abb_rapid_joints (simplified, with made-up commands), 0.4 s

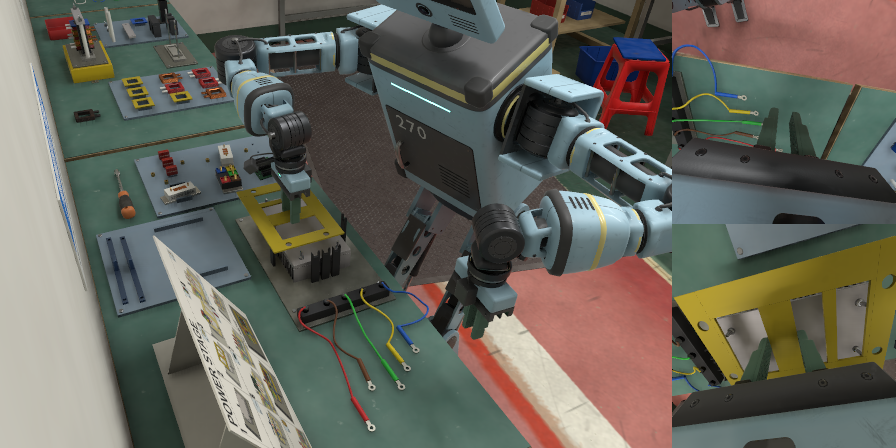R joints 113 33 -96 115 86 -84 97, 421 -112 108, 0 0 -100, -26 -97 0, 38. L joints 125 78 -103 120 -90 86 23, 404 390 143, 1 0 -100, 32 95 0, 17. Torso joints 432. Base. Camera 1075 756 911, -54 -59 -61, -76 65 3
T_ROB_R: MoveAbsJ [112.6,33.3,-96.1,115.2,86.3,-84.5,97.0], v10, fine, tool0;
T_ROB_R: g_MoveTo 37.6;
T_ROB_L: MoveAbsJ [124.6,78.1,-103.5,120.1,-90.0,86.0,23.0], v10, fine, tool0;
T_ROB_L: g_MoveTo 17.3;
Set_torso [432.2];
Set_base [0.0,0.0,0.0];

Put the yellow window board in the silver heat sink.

T_ROB_R: MoveAbsJ [110.5,32.8,-98.4,120.1,82.8,-82.8,102.8], v100, fine, tool0;
T_ROB_R: g_MoveTo 27.9;
Set_base [-0.2,0.0,0.0];
